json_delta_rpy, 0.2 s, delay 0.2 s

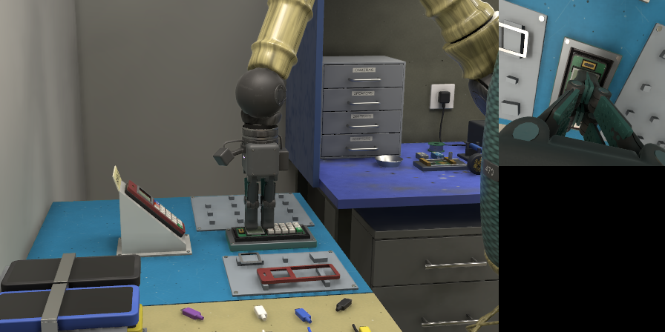R 605 -53 40, 0 0 -100, 4 -100 0, 0. Camera 753 1124 440, -11 -96 -25, -99 11 0

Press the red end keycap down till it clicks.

{"arm": {"position": {"x": -0.3, "y": 0.1, "z": 4.0}}}
